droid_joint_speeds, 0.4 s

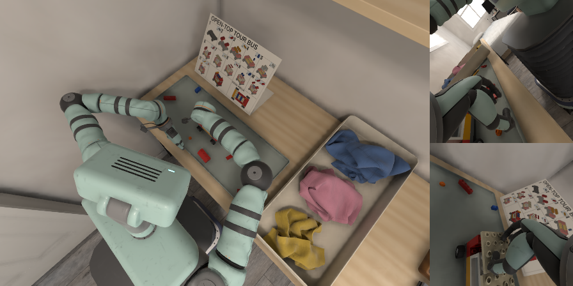R joints 115 7 -84 70 89 -66 71, 497 241 110, 0 -1 -100, 72 69 -1, 17, tips 14 19 91, 15 58 92, 5 38 53. L joints 5 92 -1 138 126 -62 -30, 322 246 59, 0 0 -100, -7 100 0, 16, tips 14 -19 91, 14 -59 92, 5 -36 62. Torso joints 154. Base. Camera 227 -146 897, 24 31 -92, 72 -69 -4

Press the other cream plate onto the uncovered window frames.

[-0.02, -0.01, -0.02, 0.00, -0.03, 0.01, 0.01, 0.98, 0.000, 0.000, 0.000, 0.000, 0.000, 0.000, 0.000, 0.000, 0.000, 0.00, 0.00, 0.00, 0.00, 0.00, 0.00, 0.00, 0.82, -0.001, -0.002, -0.001, 0.000, 0.005, -0.001, 0.000, -0.002, 0.001, 0.000, 0.000, 0.000, 0.000]
